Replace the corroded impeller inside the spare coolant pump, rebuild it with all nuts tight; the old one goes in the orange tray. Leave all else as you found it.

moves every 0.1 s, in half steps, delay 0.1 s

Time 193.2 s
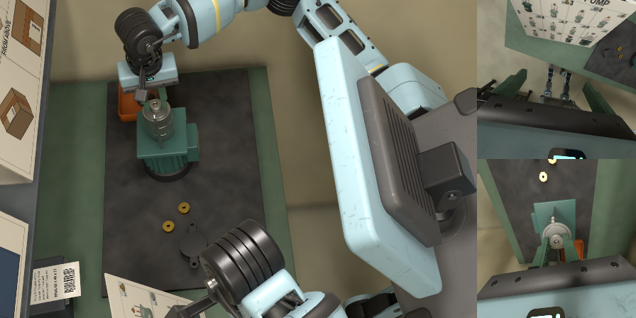C557 R447776467500600500401500489025e516726500 L495721330500600501478499598110e542703280

R500500500501618498500
R500500500501592498515
R500500500500544500511
R500500500500512500500
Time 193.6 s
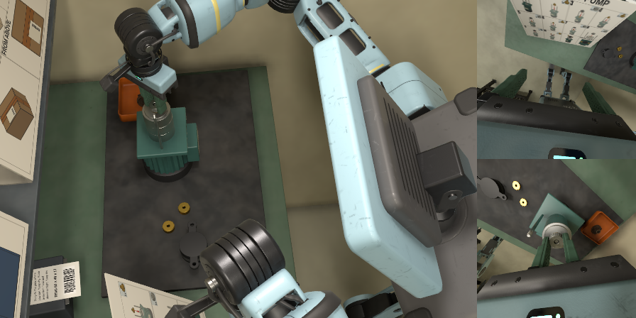C557 R447776467500600500426500567037e517723499 L495721330500600501478499598110e542703280

hold
R500500500500472500500e498510503
R500500500500426500500
R500500500498394499500
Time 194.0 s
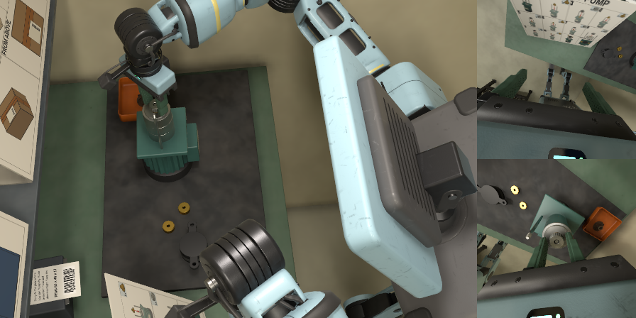C557 R447776467500600500418500557036e517725500 L495721330500600501478499598110e542703280

R500500500500382500500
R500500500500380500500e497514505
R500500500500382500500
R500500500500384500500
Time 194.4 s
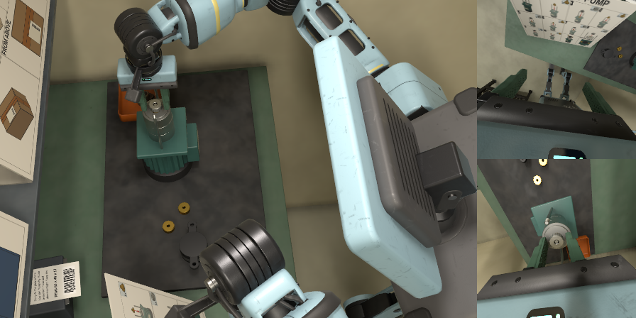C557 R447776467500600500404500473036e516727501 L495721330500600501478499598110e542703280

R500500500500384500500e498512503
R500500500500382500500
R500500500500382500500
R500500500498382499500
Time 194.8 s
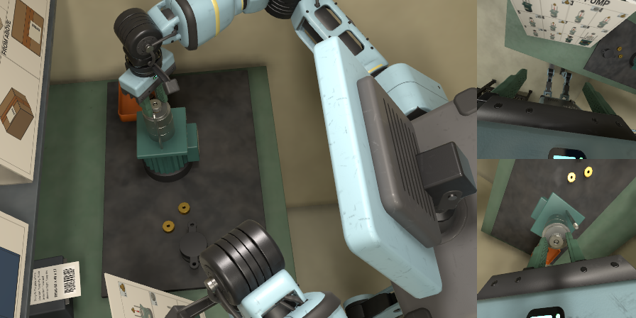C557 R447776467500600501449500414036e515728501 L495721330500600501478499598110e542703280

R502500501498384499500e499512504
R500500500499382502500
R500500500499382502500
R500500500500382500500e496510502
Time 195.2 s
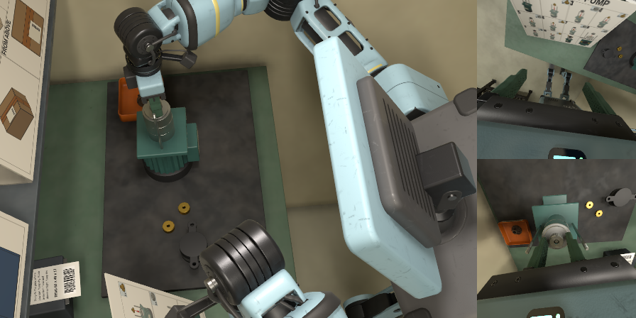C557 R447776467500600500545500411036e515730502 L495721330500600501478499598110e542703280

R500500500500384500500
R500500500500382500500
R500500500500382500500
R500500500498380499500e497508500
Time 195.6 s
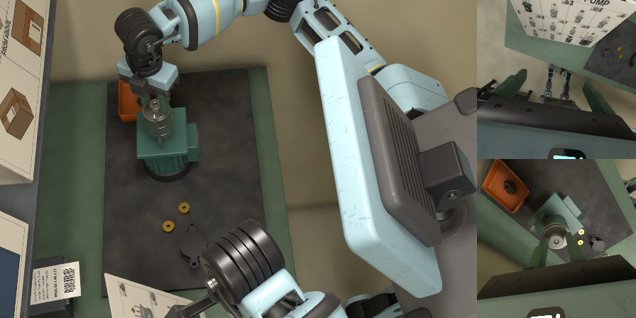C557 R447776467500600500598500478036e515732502 L495721330500600501478499598110e542703280

R500500500498384499500
R500500500500382500500
R500500500500382500500e499508502
R500500500500410500480
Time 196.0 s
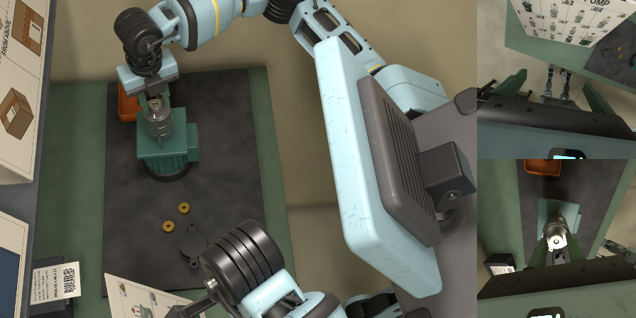C557 R447776467500600500579500562036e514733502 L495721330500600501478499598110e542703280

R500500500500456500500
R500500500500488500500
R500500500
hold
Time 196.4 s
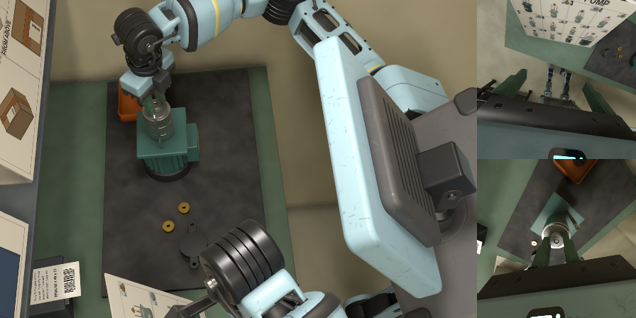C557 R447776467500600500556500583025e514734502 L495721330500600501478499598110e542703280

hold
R500500500500550500500
R500500500500598500500
R500500500500616500500e500498500
R500500500500618500500
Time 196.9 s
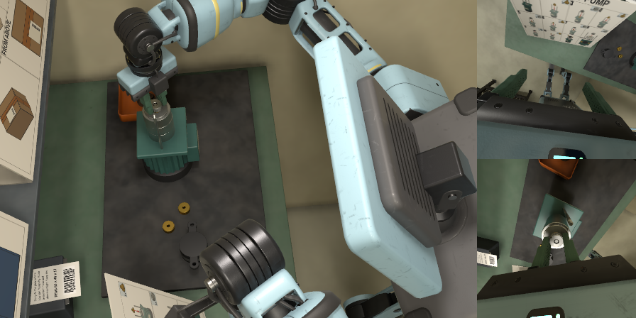C557 R447776467500600500587500549025e515733502 L495721330500600501478499598110e542703280

R500500500500620500500
R500500500500620500500
R500500500500618500500e500500500
R500500500500618500500
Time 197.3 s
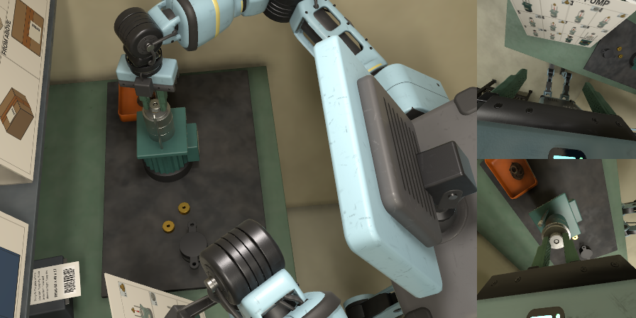C557 R447776467500600500596500473025e515731502 L495721330500600501478499598110e542703280

R500500500501618498500
R500500500501618498500
R500500500500618500500e501494498
R500500500500618500500
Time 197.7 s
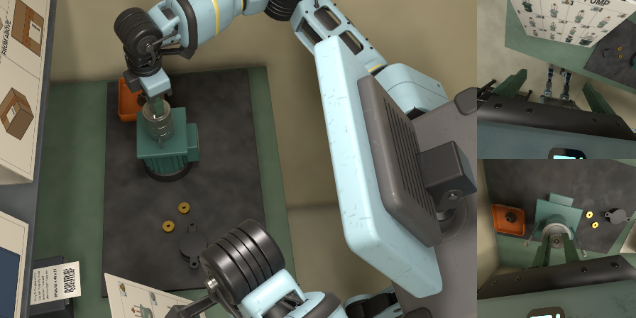C557 R447776467500600500541500409025e515730501 L495721330500600501478499598110e542703280

R500500500500616500500
R500500500501618498500e501496498
R500500500501620498500
R500500500501618498500
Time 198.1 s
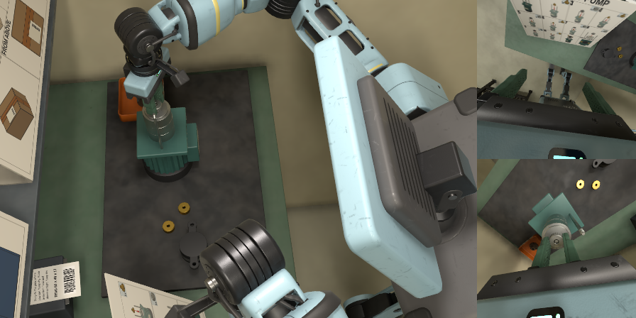C557 R447776467500600500455500411025e516729501 L495721330500600501478499598110e542703280

R500500500503618500500
R500500500503620500500e502492497
R500500500501618498500
R500500500500618500500
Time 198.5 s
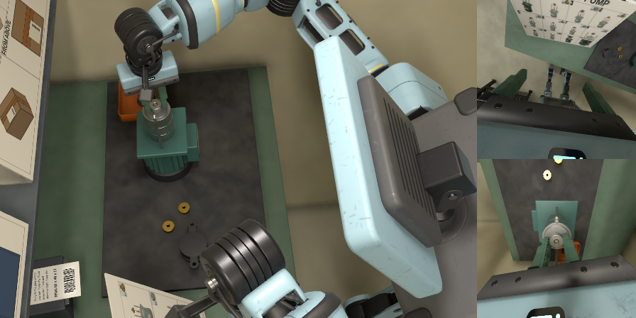C557 R447776467500600500401500489025e516726500 L495721330500600501478499598110e542703280

R500500500500620500500
R500500500501610498515e501492496
R500500500501568498511
hold
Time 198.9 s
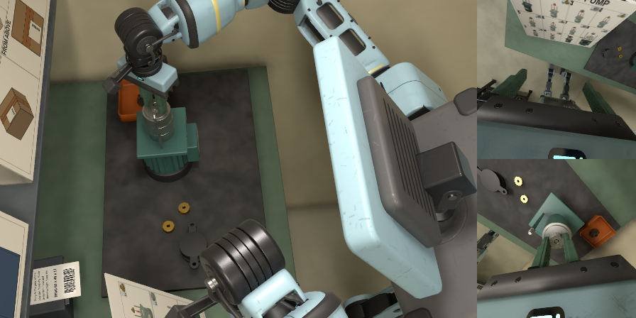C557 R447776467500600500424500565036e516724499 L495721330500600501478499598110e542703280

hold
R500500500500492500500
R500500500500450500500
R500500500500406500500
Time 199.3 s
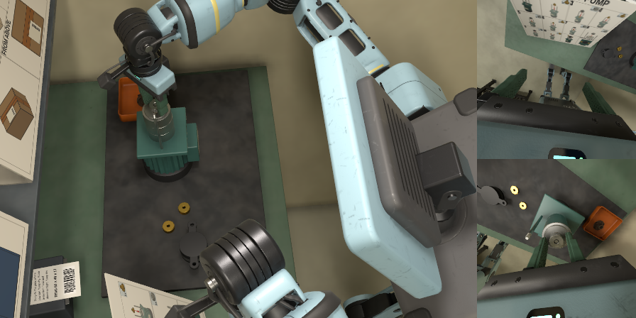C557 R447776467500600500426500567036e516724499 L495721330500600501478499598110e542703280

R500500500498386499500
R500500500497382500500e497516508
R500500500499382502500
R500502500500382500500
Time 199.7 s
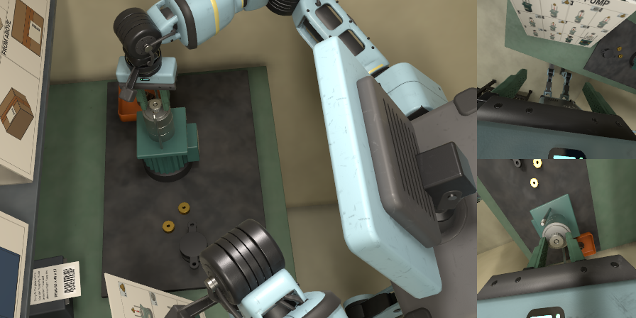C557 R447776467500600500401500484036e516727501 L495721330500600501478499598110e542703280

R501500498500382500500e498512503
R500500500500382500500
R499500502499382502500
R500500500499384502500
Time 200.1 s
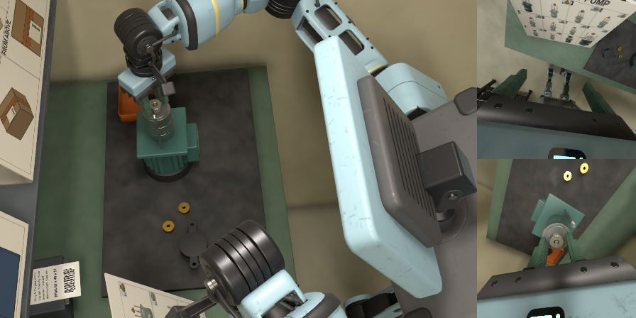C557 R447776467500600501441501420036e516728501 L495721330500600501478499598110e542703280

R500500500500382500500e498512503
R500500500500382500500
R500500500500382500500
R500500500500382500500
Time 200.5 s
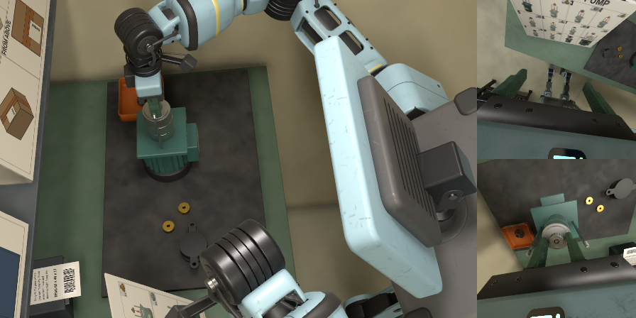C557 R447776467500600500524500403036e515730502 L495721330500600501478499598110e542703280

R500500500498382499500e494512501
R500500500498382499500
R500502500500380500500
R500500500499382502500
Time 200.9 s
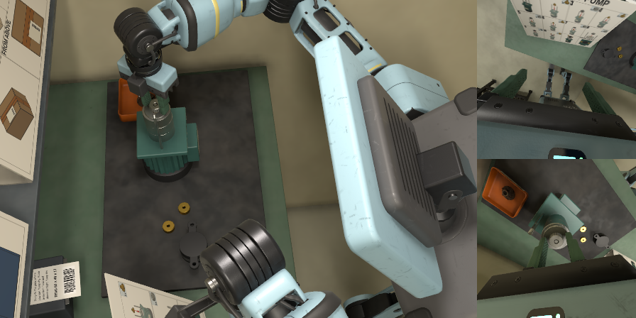C557 R447776467500600500591500458036e515732502 L495721330500600501478499598110e542703280

R500498500499384502500e498512503
R500500500500392500480
R500502500500430500500
R500500500500474500500
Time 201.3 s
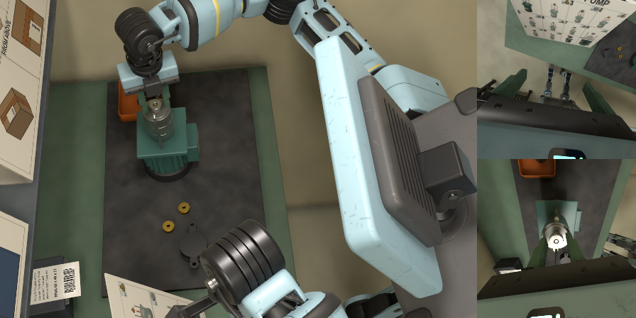C557 R447776467500600500591500541035e515733502 L495721330500600501478499598110e542703280

hold
R500500500500508500500
R500500500500550500500
R500500500500594500500
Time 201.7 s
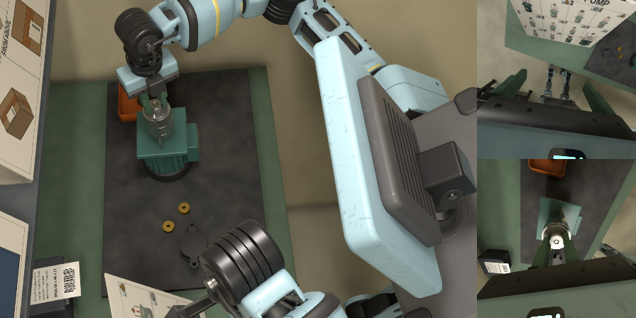C557 R447776467500600500587500549025e515733502 L495721330500600501478499598110e542703280

R500500500501616498500
R500500500501618498500e500496497
R500500500500618500500
R500500500500618500500
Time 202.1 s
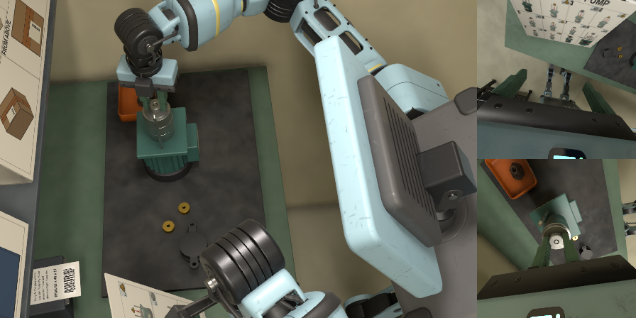C557 R447777467500600500596500474025e515732502 L495721330500600501478499598110e542703280

R500500500500620500500e501494498
R500500500500620500500
R500500500500616500500
R500500500500616500500e500492497
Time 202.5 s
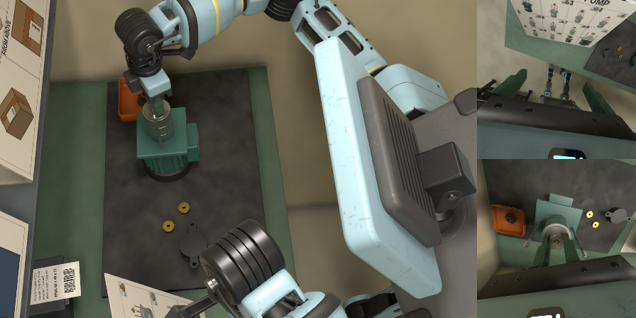C557 R447777467500600500530500405025e516730502 L495721330500600501478499598110e542703280

R500500500501618498500
R500500500501620498500e500496497
R500500500500618500500
R500500500500616500500
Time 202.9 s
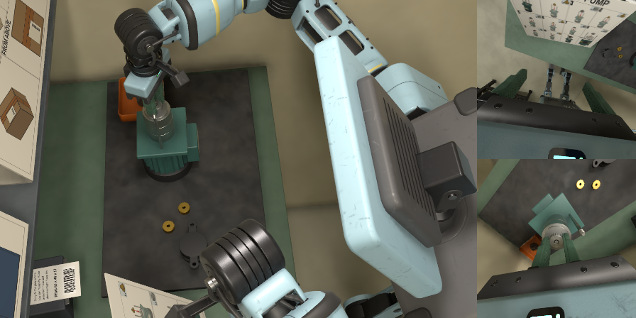C557 R447777467500600500454500411025e516729501 L495721330500600501478499598110e542703280

R500500500501620498500
R500500500501618498500e498494496
R500500500501618498500
R500500500501618498500
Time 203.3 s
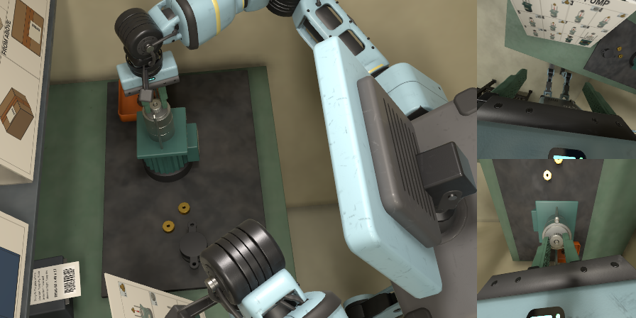C557 R447777467500600500401500489025e516727501 L495721330500600501478499598110e542703280

R500500500501618498500
R500500500501612498500e501492496
R500500500500572500500
hold
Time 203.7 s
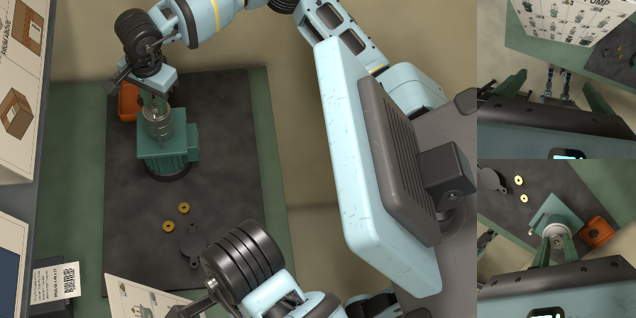C557 R447777467500600500424500564025e516725500 L495721330500600501478499598110e542703280

hold
hold
R502500501500502500515
R502500501500502500510
hold
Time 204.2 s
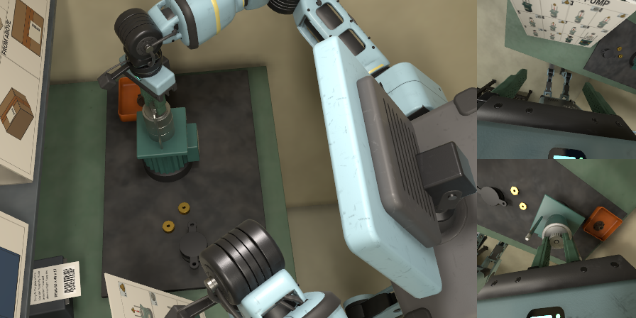C557 R447777467500600500427500568025e517725500 L495721330500600501478499598110e542703280

hold
hold
hold
R500500500
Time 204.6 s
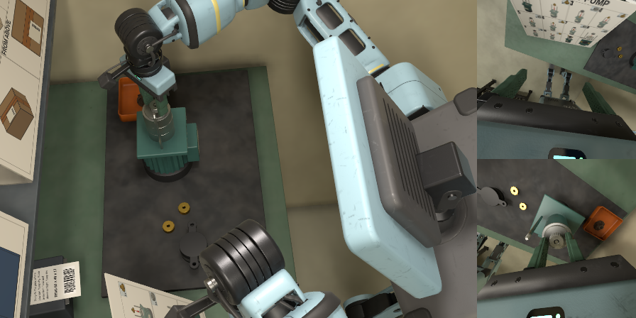C557 R447777467500600500427500569035e517725500 L495721330500600501478499598110e542703280

hold
R498490499500494500500
R500472500500486500500
R503452490500462500500
R507436473500428500500
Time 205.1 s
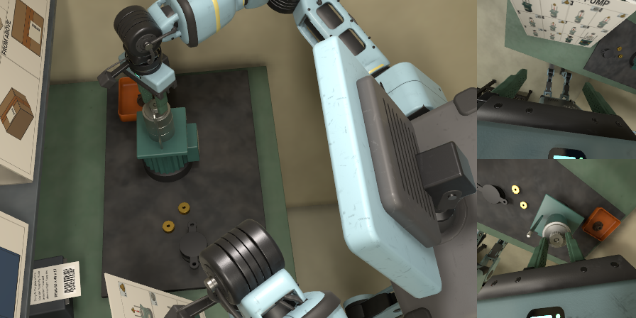C557 R447774468500600500424500565035e517724499 L495721330500600501478499598110e542703280

R513440450500404500540
R521464429500396500540e488488482
R525490417500394500538e483496483
R526512415500394500500e481500482
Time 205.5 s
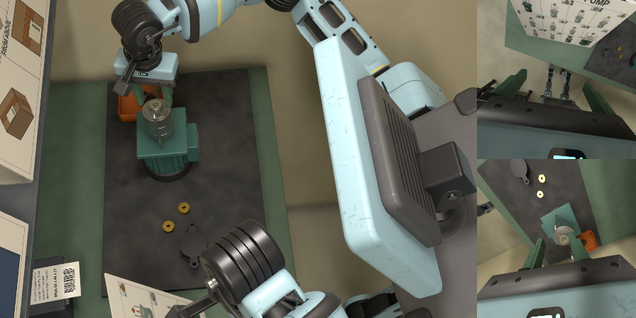C557 R450762455500600500400500496060e514719495 L495721330500600501478499598110e542703280

R526526415498394499500e479502481
R526536418498394499500e475508480
R524544421498392499500e473510479
R522554427498392499500e472514478
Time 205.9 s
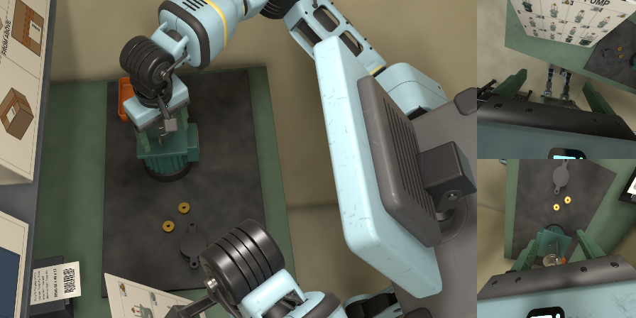C557 R455767439500600500426500432077e511720491 L495721330500600501478499598110e542703280

R520560431497392500500e470518476
R519564435497394500500e469524478
R519568442499394502500e469528478
R517574448499392502500e469532478
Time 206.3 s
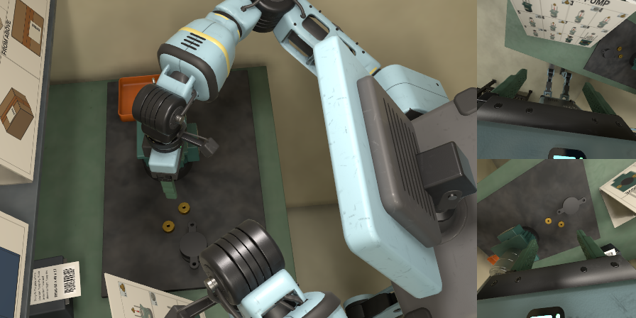C557 R460782422500600500509500400077e502725485 L495721330500600501478499598110e542703280

R514580456498394499500e469536478
R511582461498396499500e471540479
R509586470497394500500
R508590479497392500500
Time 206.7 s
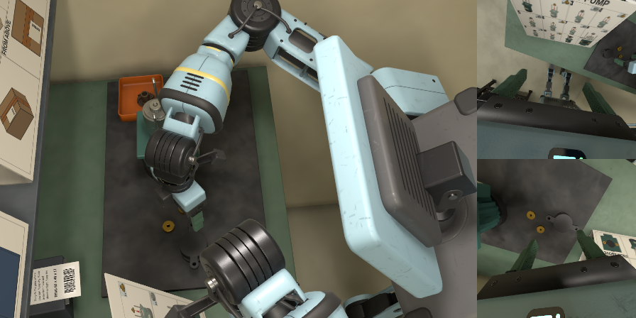C557 R463797414500600501571500430077e497731481 L495721330500600501478499598110e542703280

R505582486499402502500
R503570492499418502500e486540492
R502548497498444499500
R500522500498474499500
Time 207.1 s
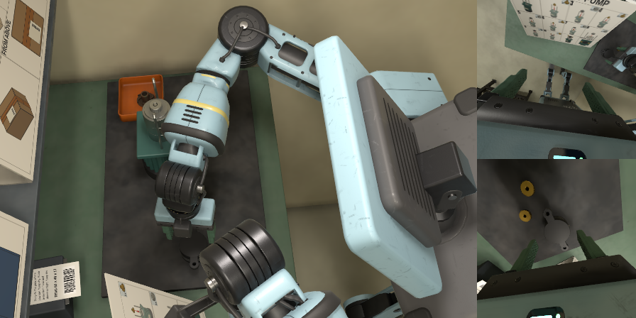C557 R464817410500600500600500501077e493741478 L495721330500600501478499598110e542704280

hold
hold
hold
hold
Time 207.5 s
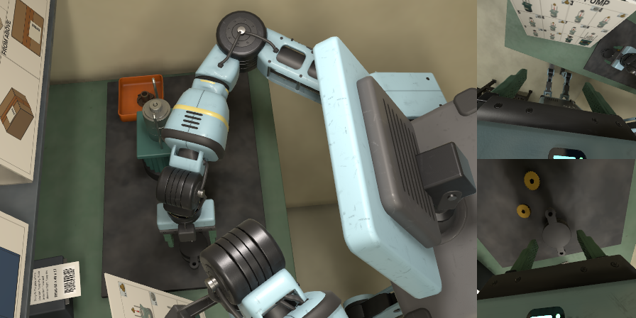C557 R464818410500600500600500507077e493741478 L495721330500600501478499598110e542703280

R500518500
R500534500
R502536501
R502526501
R500514500
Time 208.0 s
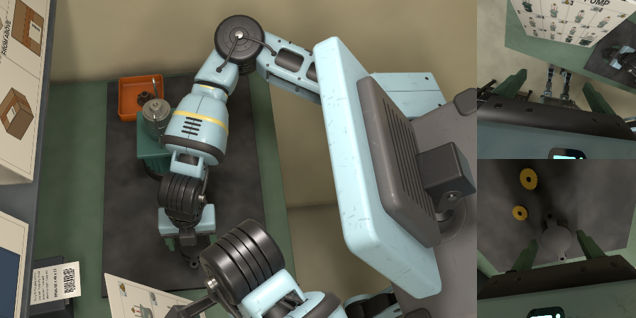C557 R464823410500600500600500507077e492743477 L495721330500600501478499598110e542704280

R498504499500500500473
hold
hold
hold
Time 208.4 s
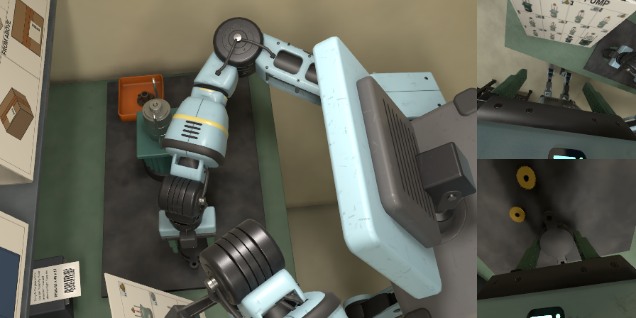C557 R464825410501600500600500507060e491744477 L495721330500600501478499598110e542703280

hold
hold
R500488500
R500470500
R500444500e509478509
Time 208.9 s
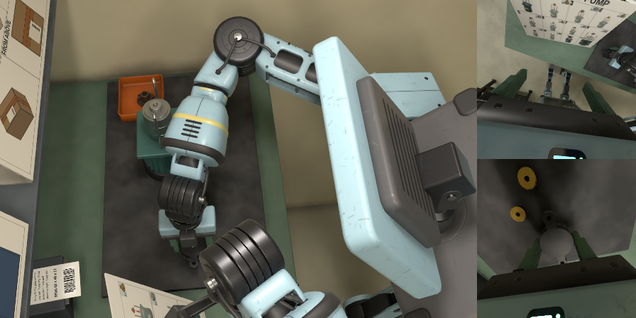C557 R464823410500600500600500507059e492744477 L495721330500600501478499598110e542704280

R500424503e512472511
R497402508e517462514
R496388512e522456518
R492382521502500501500e524454517
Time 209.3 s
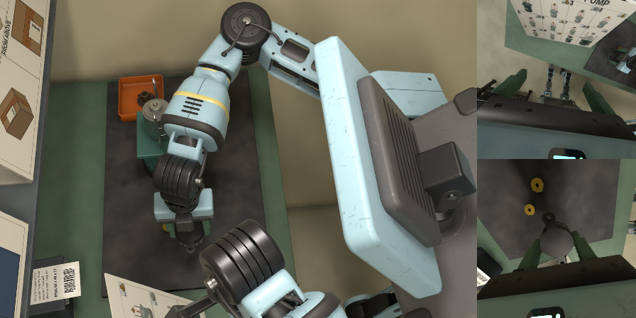C557 R463805411500600500600500507059e494737479 L495721330500600501478499598110e542703280

R490384532e526458519
R485388541e528464522
R484394550e528470522
R480402562e529476525
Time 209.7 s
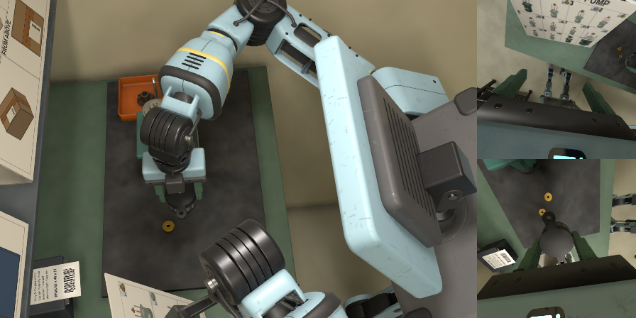C557 R461778420500600500600500507059e502727485 L495721330500600501478499598110e542703280

R477408574e528484527
R473420586
R472434595
R469448603
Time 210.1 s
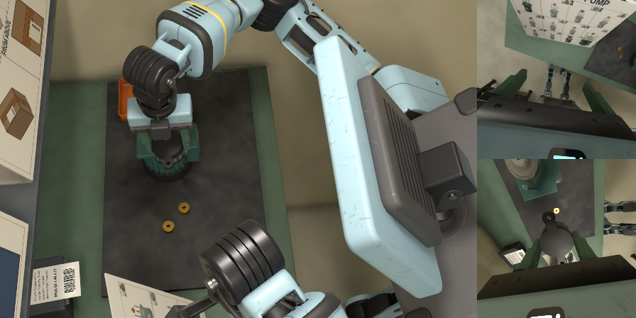C557 R456760438500600500600500507059e508724491 L495721330500600501478499598110e542703280

R468466607e531482522
R466488611e530490524
R468504604
R476526579
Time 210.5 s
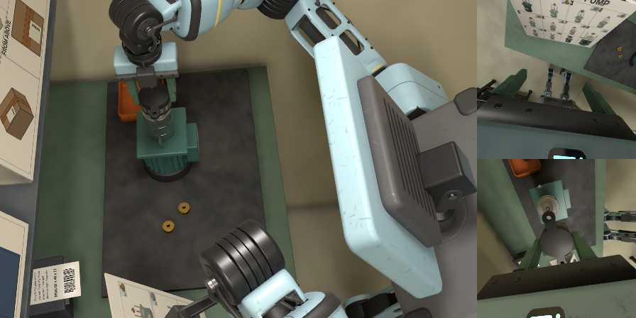C557 R449756461500600499600500507059e513723497 L495721330500600501478499598110e542703280

R485536546
R494526518
R498508503
hold
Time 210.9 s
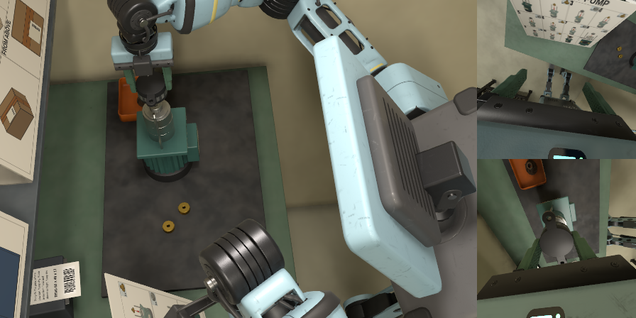C557 R447761468500600500600500507059e514726499 L495721330500600501478499598110e542703280

hold
hold
R501512498500502500500
R501522498
R500532500500502500500
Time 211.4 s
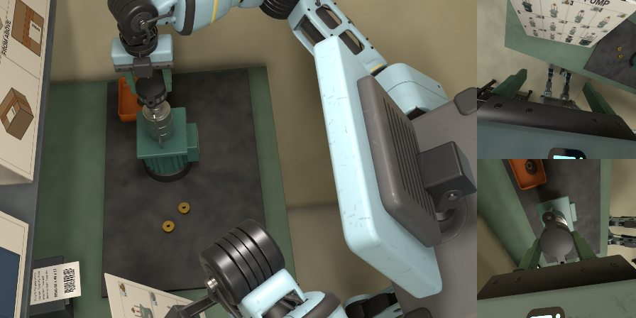C557 R447763467500600500600500506059e514727499 L495721330500600501478499598110e542703280

R500538500
R500540500
R502538501
R502532501
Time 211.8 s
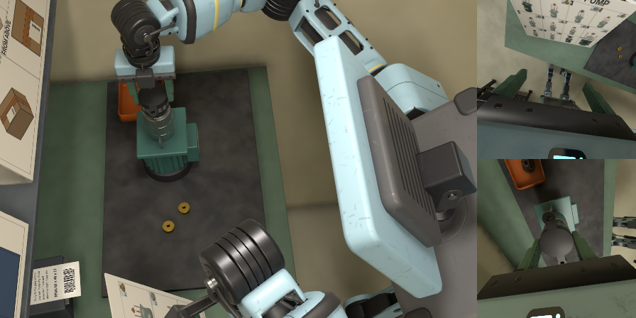C557 R447772467500600500600500505059e515730501 L495721330500600501478499598110e542703280

R500522500
R500512500
hold
hold
R500504500500500500518
